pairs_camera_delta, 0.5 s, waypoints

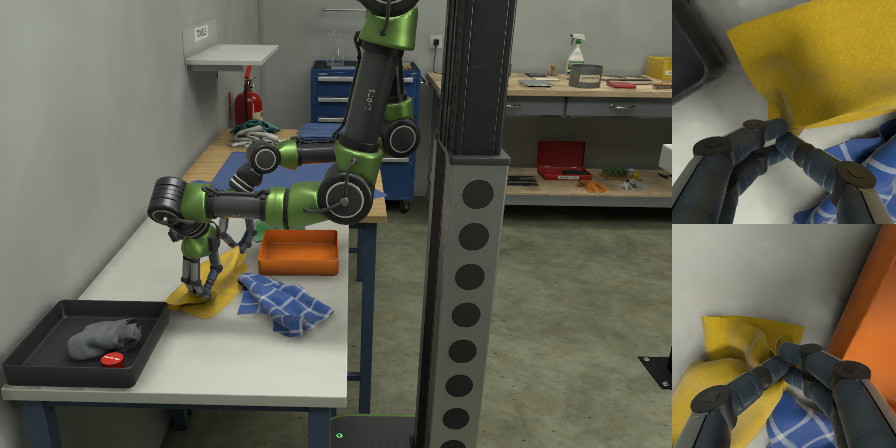R -244 55 1547, -1 93 37, 92 -14 37, 0, tips 0 -5 145, 12 4 146, -12 5 147. L -282 142 1330, -1 93 37, 57 -30 77, 0, tips 0 2 143, 12 -6 146, -12 -3 146. Base. Camera 686, 1 -93 -37

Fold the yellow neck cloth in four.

R: position x=+1 y=+6 z=+2 rotation rx=-0.3 ry=+0.0 rz=+0.0 grip=+1 thumb thumb_x=+0 thumb_y=+19 thumb_z=-11 index index_x=+0 index_y=-16 index_z=-8 middle middle_x=+0 middle_y=-17 middle_z=-9 | L: position x=+1 y=+5 z=+1 rotation rx=-0.3 ry=+0.7 rz=+0.2 thumb thumb_x=+0 thumb_y=-16 thumb_z=-9 index index_x=+0 index_y=+14 index_z=-7 middle middle_x=+0 middle_y=+16 middle_z=-8 | base forward=+0 left=+0 turn_left=+0.0
